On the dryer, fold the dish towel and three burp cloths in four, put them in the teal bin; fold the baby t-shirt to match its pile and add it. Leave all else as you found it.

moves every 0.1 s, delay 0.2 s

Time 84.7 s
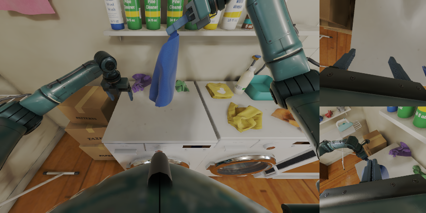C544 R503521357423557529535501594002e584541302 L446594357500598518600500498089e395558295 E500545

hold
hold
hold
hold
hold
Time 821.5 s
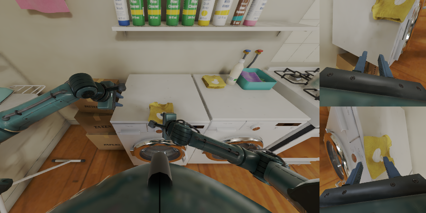C544 R499614333476561576503422563055e583597272 L446590348517580558499559419030e377562274 E500545

R501511497517503498500 L491497490502500501500
R501511497516503499504 L491497490502500501500
R501510497515503499500e497506489 L492497490502500500500
R501509497515503499500 L493497491502499500503
R500509498514502499500 L493497492
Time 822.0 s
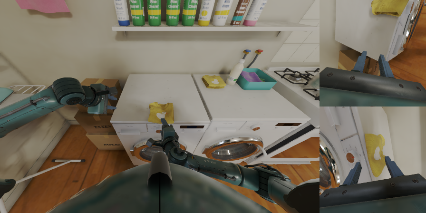C544 R499619329482535592502407536064e583603262 L441587342516578561499562421033e371559267 E500545

R500509498512502499503 L494497493501500501500
R500507502511502499500 L494498493
R500505505509502499500 L495498493
R499503507507501500500 L495499494
R499502506506501500500 L496499495
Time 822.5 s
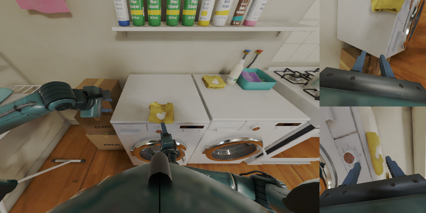C544 R499623328486512598501401512067e580606258 L437586337515576563499564423036e368556261 E500545

hold
R500501501
R500500500500500500500
R500500500 L500500500
R500500501
R499500507
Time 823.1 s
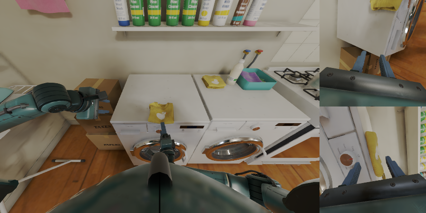C544 R499624331488504599501400504067e578607258 L436585335515576563499564423036e366554259 E500545

R498500514500500500493
R498499520
R497499521500500500474
R498496518
R499496512
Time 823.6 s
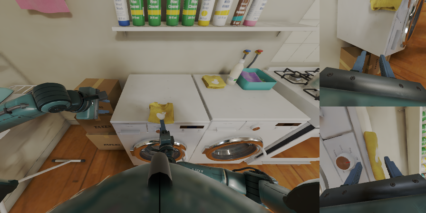C544 R498624337488503599500400504056e576606261 L436585335515576563499564423036e366554259 E500545

R500496506
hold
hold
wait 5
R501502500500500500492
R501504500500500500483
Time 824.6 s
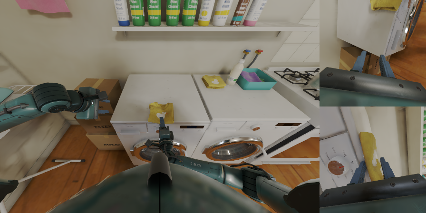C544 R498623341488504599500400504040e575605264 L436585335515576563499564423036e366554259 E500545

R500505500
R500505500500500500489
R500504500e499499503
R500504500500500500493
hold
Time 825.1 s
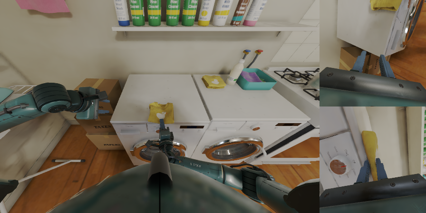C544 R498625341488504599500400504014e575606263 L436585335515576563499564423036e366554259 E500545

R500502500
R500501500500500500503
R500501500500500500495
R500501500
hold
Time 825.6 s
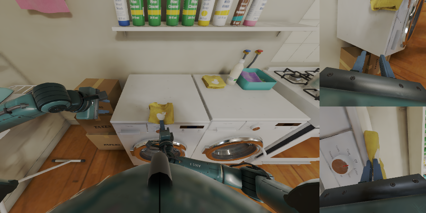C544 R498626341488503599500400503007e575605264 L436585335515576563499564423036e366554259 E500545

hold
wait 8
R500497500
R500494501499500500500
R500491501
R499489501498500500500
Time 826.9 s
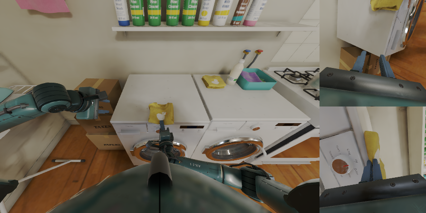C544 R498626341488503599500400503004e575605264 L436585335515576563499564423036e366554259 E500545

R499487502
R500485503498500500500
R500484503497500499500
R500482504496500499500
R499481505496500500500
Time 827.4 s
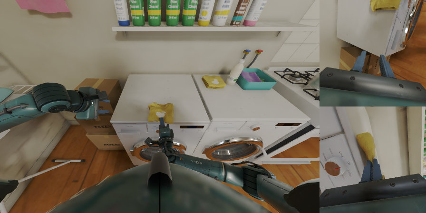C544 R498620342488506599501400507004e576605265 L436585335515576563499564423036e366554259 E500545

R499481505495500500500
R499480505495499500500
R500479506495499500500
R500479506495500500500e501492513
R500478507494500500500
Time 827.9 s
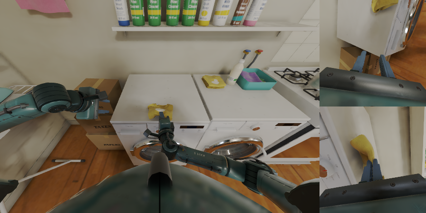C544 R498610345488515598500401515004e577602268 L436585335515576563499564423036e366554259 E500545

R499478507494500500500
R499478507494500500500
R500478507495500501500
R501479508495500500500
R500479508495500500500
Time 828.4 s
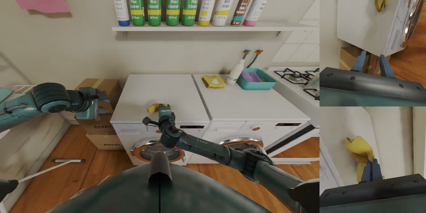C544 R498600348488524596500403524004e576598275 L436585335515576563499564423036e366554259 E500545

R500480508495500500500
R499480507495500500500
R500480507496500500500
R500481507496500500500
R500483507496500500500
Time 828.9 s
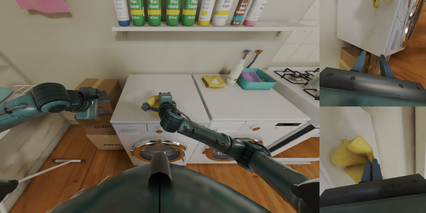C544 R498589352488533594500406533004e574594282 L436585335515576563499564423036e366554259 E500545

R500484506496500500500
R500486506496500500500
R500487505497500500500
R500488504497500500500
R500490504
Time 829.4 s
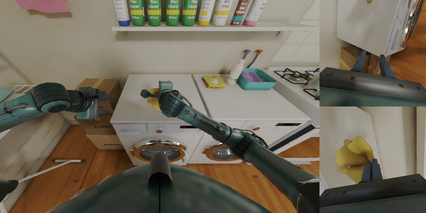C544 R498579356487540591500409541004e570589288 L436585335515576563499564423036e366554259 E500545

R500492503498500500500
R500495502
hold
hold
hold
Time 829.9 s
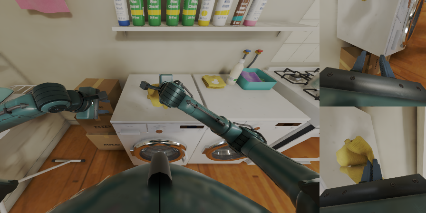C544 R498574358487544589500410544004e569586291 L436585335515576563499564423036e366554259 E500545

hold
hold
hold
hold
hold
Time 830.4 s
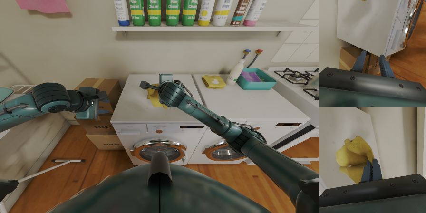C544 R498574358487544589500410544004e569586291 L436585335515576563499564423036e366554259 E500545

hold
B500498500
B501494501
B502489501
B503485502
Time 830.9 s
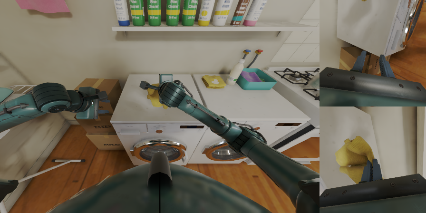C544 R498574358487544589500410544004e569586291 L436585335515576563499564423036e367554259 E500545

B504481503
B505477503
B505473503
B506470504
B507467505
